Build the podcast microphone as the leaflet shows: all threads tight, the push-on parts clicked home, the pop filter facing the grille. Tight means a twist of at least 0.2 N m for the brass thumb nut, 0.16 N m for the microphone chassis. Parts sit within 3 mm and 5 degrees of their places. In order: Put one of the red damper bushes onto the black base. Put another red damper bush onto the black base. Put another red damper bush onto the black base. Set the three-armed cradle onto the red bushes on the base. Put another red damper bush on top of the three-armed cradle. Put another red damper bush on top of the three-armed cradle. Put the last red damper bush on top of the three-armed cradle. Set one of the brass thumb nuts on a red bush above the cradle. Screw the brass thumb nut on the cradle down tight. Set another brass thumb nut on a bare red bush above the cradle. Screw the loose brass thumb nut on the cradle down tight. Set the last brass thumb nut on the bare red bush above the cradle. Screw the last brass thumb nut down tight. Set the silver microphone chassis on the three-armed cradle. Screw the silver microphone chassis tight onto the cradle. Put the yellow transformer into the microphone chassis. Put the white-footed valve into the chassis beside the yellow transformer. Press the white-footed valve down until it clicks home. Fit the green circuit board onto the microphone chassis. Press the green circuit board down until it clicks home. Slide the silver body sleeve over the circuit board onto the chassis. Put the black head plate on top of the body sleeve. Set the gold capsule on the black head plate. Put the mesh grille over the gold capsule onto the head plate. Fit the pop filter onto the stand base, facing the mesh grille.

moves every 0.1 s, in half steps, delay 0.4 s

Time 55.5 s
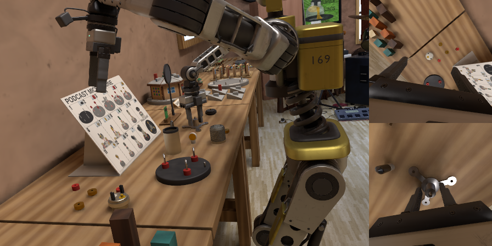C517 R499606604500600500582500558044e560519627 L445530447475596489461500592110e500493396

R500500500500500500460
R500500500500500500460
hold
hold
hold
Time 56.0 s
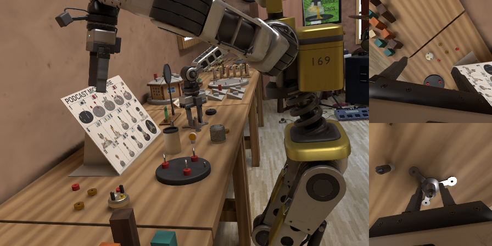C517 R499606604500600500582500558026e560519627 L445530448475596489461500592110e500494396

R500474492500498500500
R498446479500496500500
R494434450498494499500
R491440422498492499500
R489446407498492499500
R491454402499492498500e445474482
R489458401497492497500e436472475
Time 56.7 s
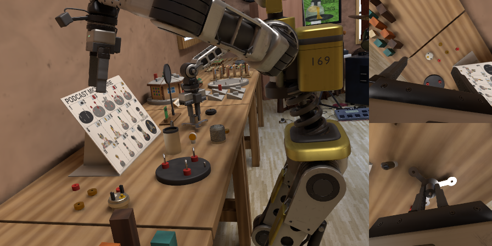C517 R499602602500600500581500559023e561518627 L445530448475596489461500592110e500494396

R490462399496494499500e436474471
R490464397496494499500e433474464
R488466397498494499500
R488468397499494498500
R488470397498494499500
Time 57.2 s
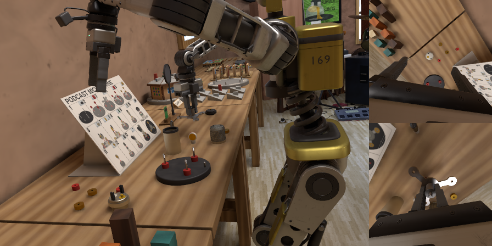C517 R496586578501600499576500565023e549511623 L445530448475596489461500592110e500493396

R488474397498496499500
R486478396498496499500e433480430
R486482396
R485486396
R485492394501500502500
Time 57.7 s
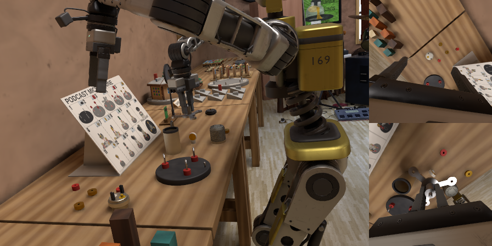C517 R494577550503600498573500569023e530505610 L445530447475596489461500592110e500493396

R485498394
R485506396501502502500
R482514397503504505500e464504400
R483528401503504505500e471510398
R486540413503504505500
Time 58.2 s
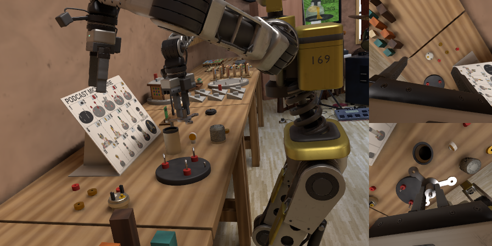C517 R490573522503600498572500570023e513502589 L445530448475596489461500592110e500493396

R490550443
R493552475499500502500
R497534495
hold
hold
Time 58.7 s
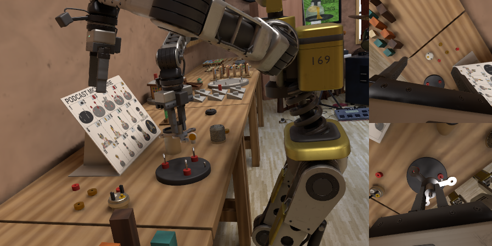C517 R486579495500600501574500568023e504505562 L445530447475596489461500592110e500493396

hold
R499506502
R499514502
R499518502
R499520502
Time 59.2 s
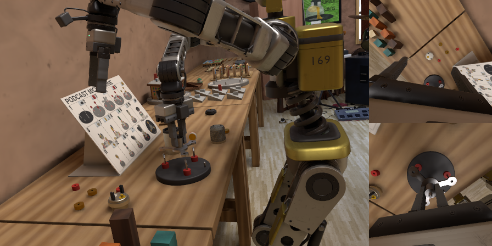C517 R485586492499600500574500568023e502509558 L445530447475596489461500592110e500493396

R500524500
R500524500
R500516500
hold
R499504502500498500500
